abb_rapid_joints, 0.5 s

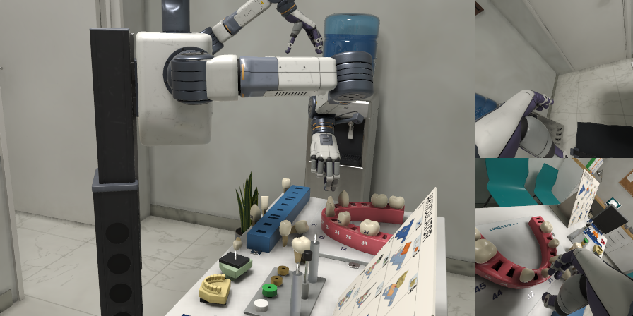R joints 93 11 -112 94 -85 105 5, 459 -80 115, 0 1 -100, -22 -97 -1, 31, tips 15 24 124, 24 69 125, 6 70 125, -10 40 66, -21 39 59. L joints 104 68 -66 102 -98 94 -147, 525 361 454, 0 0 -100, -100 0 0, 96, tips 15 12 123, 21 -106 124, 4 -106 125, -13 -107 122, -28 -104 102. Torso joints 702. Base. Camera -59 -1246 534, 21 94 -27, 98 -21 2
T_ROB_R: MoveAbsJ [92.5,10.5,-112.1,93.5,-85.5,104.6,4.8], vmax, fine, tool0;
T_ROB_R: g_MoveTo 30.7;
T_ROB_R: Set_thumb [15.4,24.0,124.5];
T_ROB_R: Set_index [23.9,69.4,125.3];
T_ROB_R: Set_middle [6.4,70.0,125.1];
T_ROB_R: Set_ring [-9.8,40.4,65.9];
T_ROB_R: Set_little [-21.4,38.9,59.3];
T_ROB_L: MoveAbsJ [104.2,67.6,-66.4,102.5,-97.8,94.1,-147.2], vmax, fine, tool0;
T_ROB_L: g_MoveTo 96.0;
T_ROB_L: Set_thumb [15.1,12.0,123.1];
T_ROB_L: Set_index [21.1,-105.6,124.2];
T_ROB_L: Set_middle [4.0,-106.2,125.3];
T_ROB_L: Set_ring [-12.6,-106.9,121.5];
T_ROB_L: Set_little [-28.1,-104.4,102.2];
Set_torso [701.8];
Set_base [0.0,0.0,0.0];

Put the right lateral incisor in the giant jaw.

T_ROB_R: MoveAbsJ [89.8,5.6,-111.5,111.7,-83.4,103.8,23.6], vmax, fine, tool0;
T_ROB_R: g_MoveTo 30.3;
T_ROB_R: Set_thumb [15.3,24.6,124.4];
T_ROB_R: Set_index [23.9,69.2,125.3];
T_ROB_R: Set_middle [6.4,69.7,125.1];
T_ROB_R: Set_ring [-9.9,40.5,66.0];
T_ROB_R: Set_little [-20.6,39.1,59.2];
